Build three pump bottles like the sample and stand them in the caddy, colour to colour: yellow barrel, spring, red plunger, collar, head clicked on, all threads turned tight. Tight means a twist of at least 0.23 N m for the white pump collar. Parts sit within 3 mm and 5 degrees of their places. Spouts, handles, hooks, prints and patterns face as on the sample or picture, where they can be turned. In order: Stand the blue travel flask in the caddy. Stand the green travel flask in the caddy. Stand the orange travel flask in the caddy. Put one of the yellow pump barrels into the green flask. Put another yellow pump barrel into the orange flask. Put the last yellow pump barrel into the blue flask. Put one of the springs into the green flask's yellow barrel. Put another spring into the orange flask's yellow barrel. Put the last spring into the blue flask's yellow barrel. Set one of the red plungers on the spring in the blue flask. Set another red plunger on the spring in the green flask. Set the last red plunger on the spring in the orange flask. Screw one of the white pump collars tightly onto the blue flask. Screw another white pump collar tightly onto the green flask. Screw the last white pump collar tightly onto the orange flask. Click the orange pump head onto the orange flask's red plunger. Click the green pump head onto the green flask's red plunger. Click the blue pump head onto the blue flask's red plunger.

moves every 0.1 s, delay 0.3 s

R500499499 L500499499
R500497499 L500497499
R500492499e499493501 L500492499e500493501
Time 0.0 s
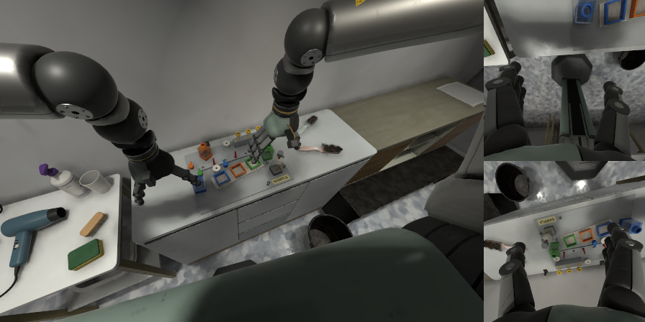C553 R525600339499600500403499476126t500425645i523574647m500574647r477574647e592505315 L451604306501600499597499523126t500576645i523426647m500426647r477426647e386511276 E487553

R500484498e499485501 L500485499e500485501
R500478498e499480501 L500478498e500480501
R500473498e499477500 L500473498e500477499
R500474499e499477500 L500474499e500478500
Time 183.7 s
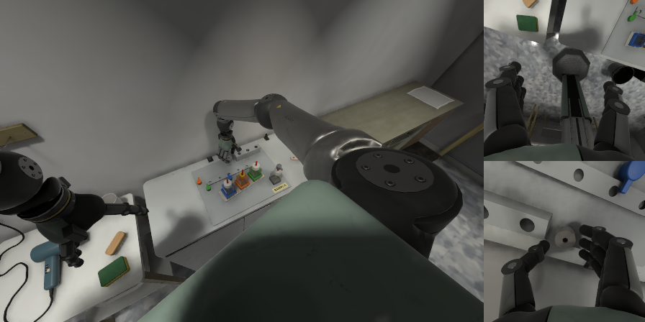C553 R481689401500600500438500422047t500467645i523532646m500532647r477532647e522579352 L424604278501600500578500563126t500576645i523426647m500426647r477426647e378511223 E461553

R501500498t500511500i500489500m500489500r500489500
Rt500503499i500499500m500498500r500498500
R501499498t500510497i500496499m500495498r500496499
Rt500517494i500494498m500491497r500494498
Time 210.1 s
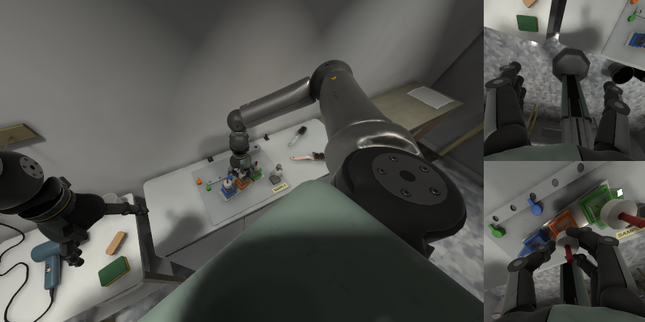C553 R499671360503600501599497512034t500478644i523512644m500530648r477507642e558557358 L424605278501600500578499563126t500576645i523426647m500426647r477426647e378511223 E461553

Rt500490500i500515501m500507499r500519503
Rt500487501i500522502m500509499r500525504
Rt500491501i500523502r500529504
Ri500519501m500502499r500524502
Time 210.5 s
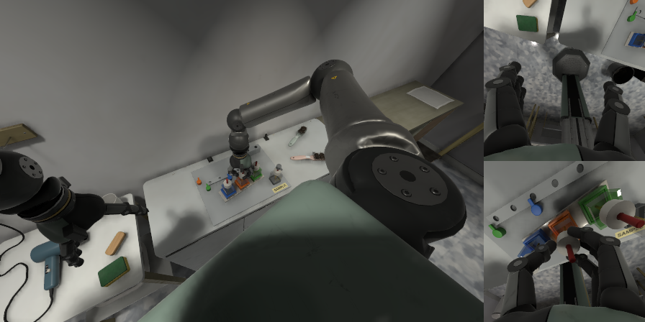C553 R499670360503600501599497512041t500476644i523516644m500534647r477512643e558557358 L424604278501600500578500563126t500576645i523426647m500426647r477426647e378511223 E461553

R500498499i500504501m500498500r500506501
R500494499i500496500m500495500r500495500
R500489498i500493500m500495500
R500486498m500495500r500494500
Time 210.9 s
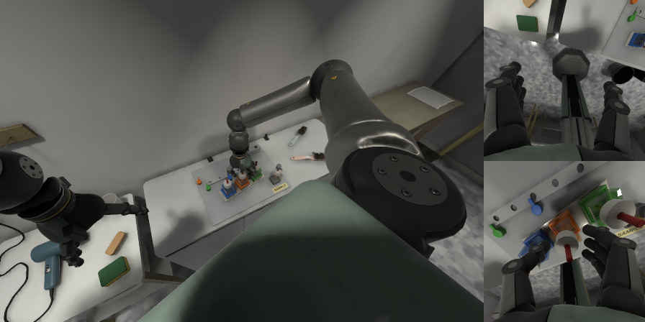C553 R499670360503600501599497512054t500467645i523539646m500540646r477540647e558557358 L424604278501600500578500563126t500576645i523426647m500426647r477426647e378511223 E461553

R500486499m500496500
R500491499m500496500
R500495499
hold
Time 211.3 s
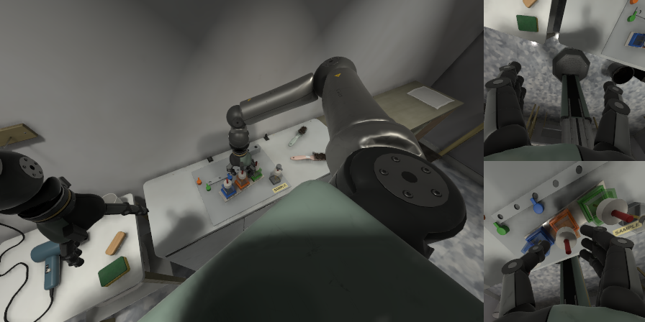C553 R499665360503600501599497511049t500467645i523532646m500534647r477532647e559555358 L424604278501600500578500563126t500576645i523426647m500426647r477426647e378511223 E461553

hold
hold
Rt500497501i500503501m500502501r500503501
Rt500487504i500518502m500512503r500516502
Rt500476504i500541500m500527503r500543498
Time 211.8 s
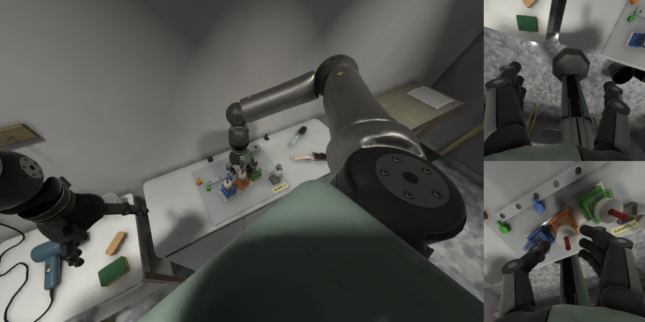C553 R499664360503600501599497512047t500467645i523532646m500532647r477532647e559554358 L424605278501600500578500563126t500576645i523426647m500426647r477426647e378511223 E461553

Rt500465501i500555490m500536500r500559487
Rt500469498i500548485m500532497r500554481
Rt500478496i500529487r500534483
Rt500487496i500515490r500516489
Ri500510493r500506495
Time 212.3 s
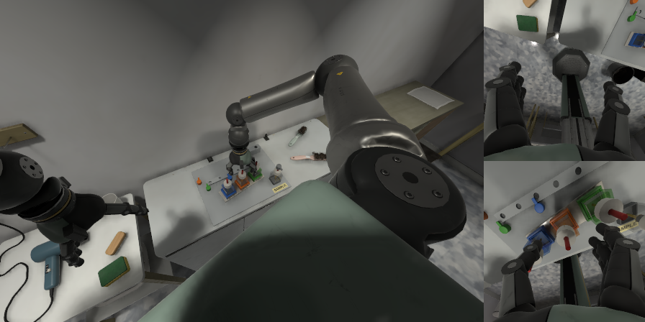C553 R499664360503600501599497512100t500443649i523576645m500561650r477578644e559554358 L424605278501600500578500563126t500576645i523426647m500426647r477426647e378511223 E461553

Rt500495498i500507494
R500497499t500501499m500497500
R500493499t500506500m500493500
R498488499500499500500t500510500m500490500
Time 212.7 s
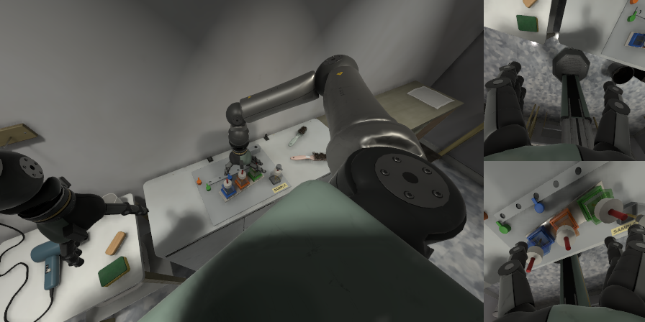C553 R499664360503600501599497512126t500427646i523600632m500574647r477600632e559554358 L424605278501600500578500563126t500576645i523426647m500426647r477426647e378511223 E461553

R494482499500497500500t500511500m500489500
R487480499500495500500t500509499m500489499
R478482499500491500500t500508499m500489499
R470488500500488500500t500506500m500489500e470492504
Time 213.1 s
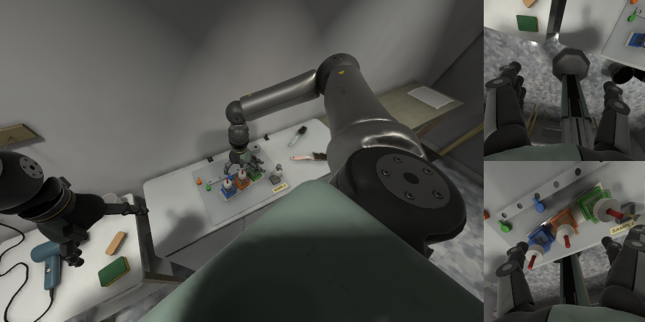C553 R498661360503600501599497513115t500433646i523599632m500565647r477598633e559552358 L424604278501600500578500563126t500576645i523426647m500426647r477426647e378511223 E461553

R465495501500486500500t500506500m500490500e463493504
R463501502500485500500t500506500m500489500
R464506501500485500500t500508500m500488500
R465510500500486500500t500509500m500488500
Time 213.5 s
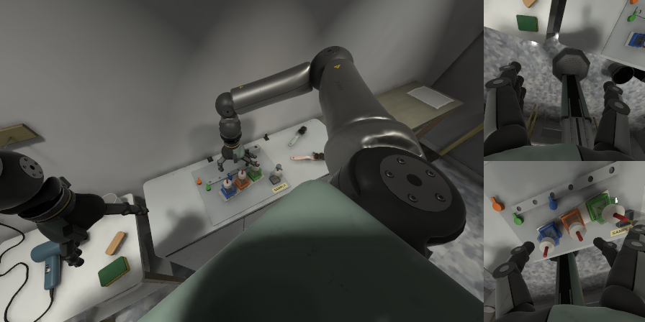C553 R487654361503600501596497527093t500442645i523599632m500552647r477598633e548549359 L424604278501600500578500563126t500576645i523426647m500426647r477426647e378511223 E461553

R465512500500486500500t500509500m500488500
R466514500500486500500t500509500m500488500
R466517500500486501500t500509500m500488500
R467519501500486501500t500509500m500495500
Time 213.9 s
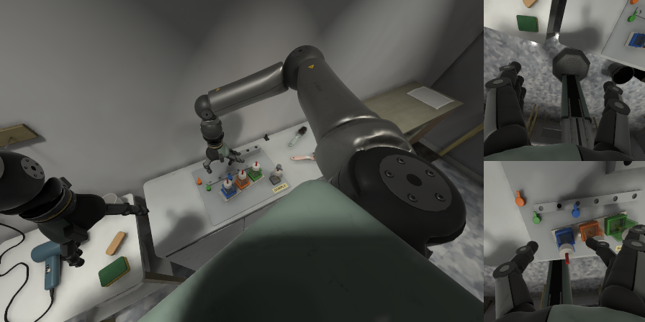C553 R472658361503600501588497548072t500449645i523599632m500539647r477598633e532551359 L424605278501600500578500563126t500576645i523426647m500426647r477426647e378512223 E461553

R469522501500487501500t500509500m500495500
R471524501500488501500t500509500m500497500
R474527500501489500500t500511500
R477527500501490500500t500511500
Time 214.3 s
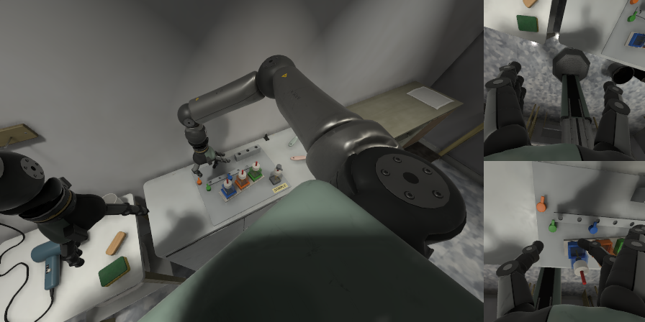C553 R457666362502600501576497565052t500458645i523599632m500528647r477598633e516557355 L424605278501600500578500563126t500576645i523426647m500426647r477426647e378512223 E461553

R483525500500493501500t500508498i500502498m500487496r500503497
R490522500500496501500t500501499i500504497m500499500r500504496
R495517500501498501500t500502500
R499512500501499500500t500502501m500506502
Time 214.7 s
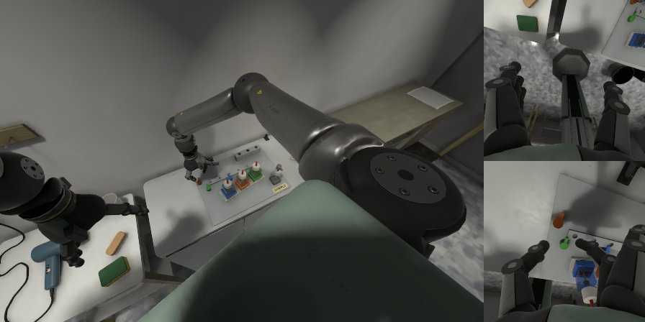C553 R445679363502600502564497577036t500470645i523599632m500524646r477598633e504565348 L424605278501600500578499563126t500576645i523426647m500426647r477426647e378512223 E461553

R500508499
R501505499t500502500
R501502499
hold
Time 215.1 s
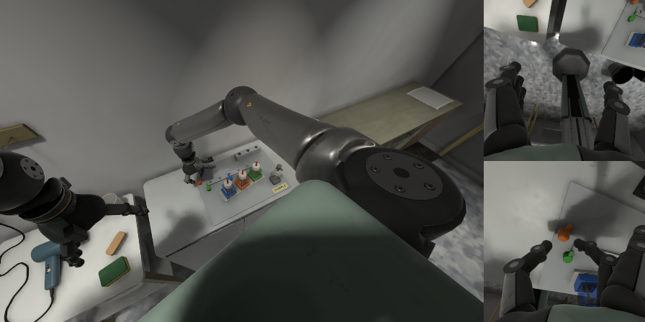C553 R443685363502600502562497578035t500472645i523602630m500524647r477598634e500569345 L424605278501600500578499563126t500576645i523426647m500426647r477426647e378512223 E461553

hold
hold
hold
hold
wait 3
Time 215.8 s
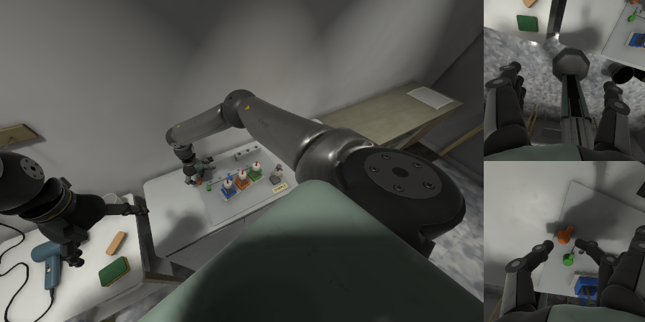C553 R443686363502600502562497578034t500473645i523603629m500525647r477598634e500570345 L424605278501600500578499563126t500576645i523426647m500426647r477426647e378512223 E461553

R502505498500500501500
R502511498
R502513499
R501510499t500502500m500498500
R501507499500499500500t500505500m500495500
R501504499
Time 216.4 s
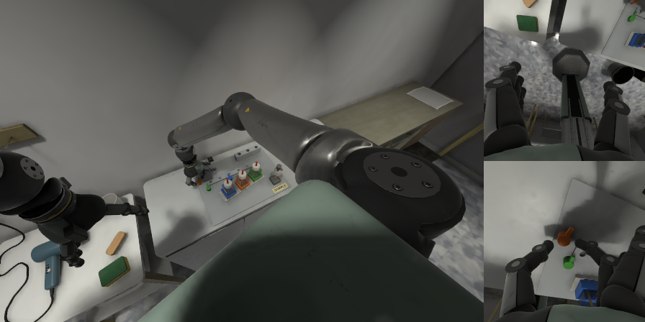C553 R444690363501600502562497578034t500473645i523603629m500525647r477598634e500572344 L424605278501600500578499563126t500576645i523426647m500426647r477426647e378512223 E461553

Rt500505500m500495500
Rt500505500m500495500
Rt500505500m500495500
Rt500501500m500498500
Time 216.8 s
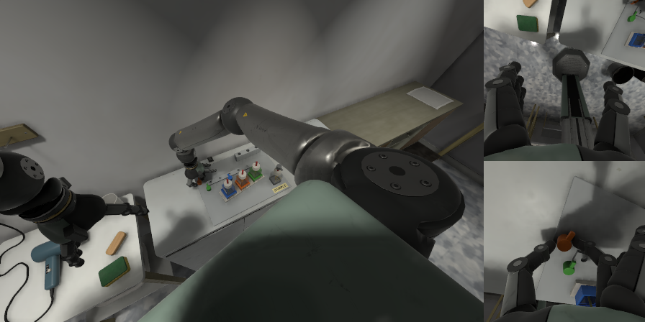C553 R444693363502600502562497579024t500478645i523603629m500520647r477598634e499574343 L424605278501600500578499563126t500576645i523426647m500426647r477426647e378512223 E461553

Rt500512495i500497503m500481492r500503497
Rt500523489i500494505m500465481r500501500
Rt500528485m500460474r500497502
Rt500526486i500494505m500462476r500495504
Rt500527487i500494505m500461476r500494505
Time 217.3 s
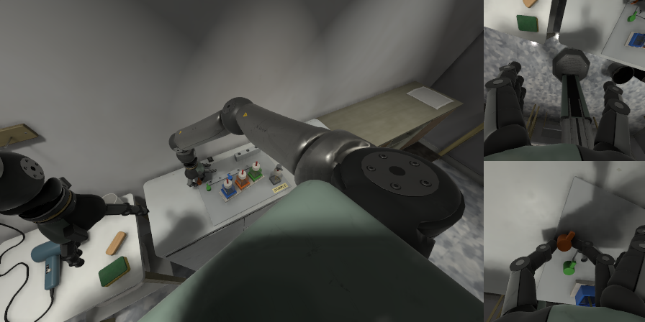C553 R444693363502600502562497579018t500481645i523602630m500517646r477597634e499574343 L424605278501600500578499563126t500576645i523426647m500426647r477426647e378512223 E461553

Rt500528486i500494505m500459474r500493505
R502498499t500523489i500493505m500465480r500494504
R502491499t500517493i500492505m500473487r500494504
R502481499500502500500t500513496i500495503m500479491r500495503
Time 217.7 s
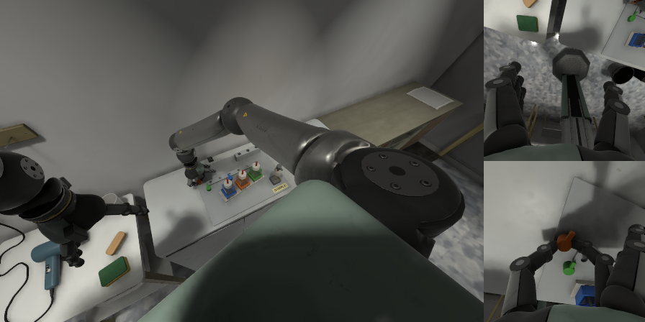C553 R444693363502600502562497579016t500482644i523595636m500516646r477593638e499574343 L424605278501600500578499563126t500576645i523426647m500426647r477426647e378512223 E461553

R505467499500506500500i500496502
R509456499500512500500i500496502r500499500
R515453499500520500500t500516494m500477490r500499500
R521456499500528500500t500518492i500496502m500474487r500499500
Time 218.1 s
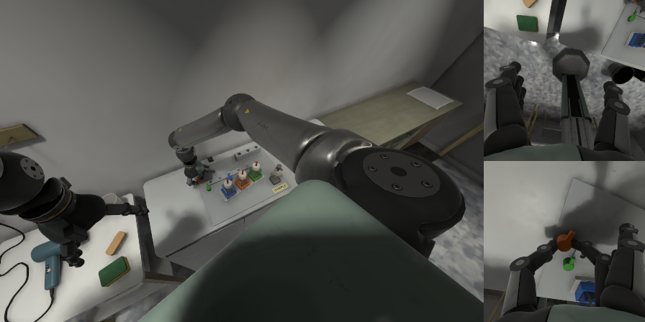C553 R444687362502600502563497577017t500481644i523587641m500516646r477586642e503568347 L424605278501600500578499563126t500576645i523426647m500426647r477426647e378512223 E461553

R525463498499533500500t500520491m500471485r500497501
R526468498499536499500t500522490i500497501m500468483r500496502
R527473499500538499500t500524489m500465481r500496502
R528477498500539499500t500526487i500497501m500462477r500496502
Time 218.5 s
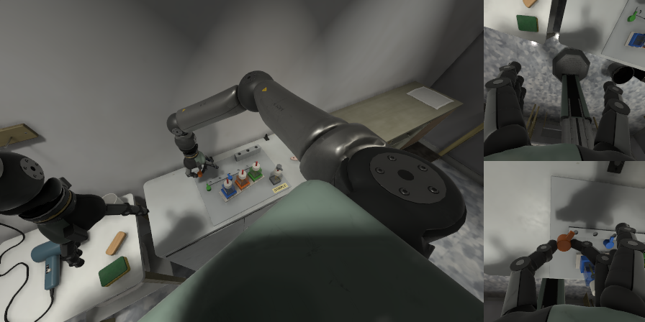C553 R451668362501600502585498552017t500481644i523583643m500516646r477584643e516559354 L424605278501600500578499563126t500576645i523426647m500426647r477426647e378512223 E461553

R528481498500540500500i500497501m500463478e528490506
R528482498500541500500t500525488e525481505
R529484498500541499500m500464479e523481503
R529486497500541499500t500527486m500460474e525488503
